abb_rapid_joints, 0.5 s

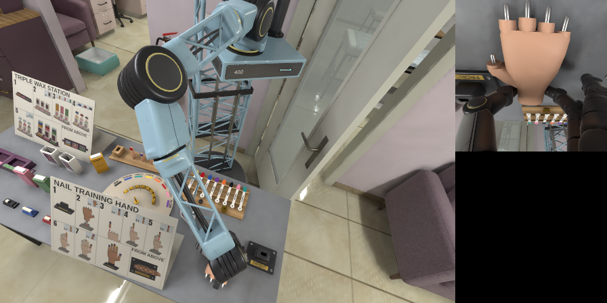R joints 52 90 46 80 123 -59 -40, 641 -201 47, -29 24 -93, -64 -77 0, 46, tips 0 -36 175, 30 102 173, 0 33 177, -30 103 172. Torso joints 799. Base. Camera 819 -395 884, -57 33 -76, 33 93 15
MoveAbsJ [51.6,89.6,46.0,80.4,123.1,-59.3,-39.7], vmax, fine, tool0;
g_MoveTo 45.7;
Set_thumb [0.0,-35.7,175.4];
Set_index [30.3,102.4,173.1];
Set_middle [0.0,33.3,177.4];
Set_ring [-30.3,103.5,172.5];
Set_torso [799.1];
Set_base [0.0,0.0,0.0];

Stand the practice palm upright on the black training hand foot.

MoveAbsJ [52.2,87.8,46.7,82.1,123.5,-59.9,-39.2], vmax, fine, tool0;
g_MoveTo 30.4;
Set_thumb [0.0,-12.7,168.4];
Set_index [30.3,95.9,175.7];
Set_middle [0.0,-1.8,164.4];
Set_ring [-30.3,97.8,175.0];
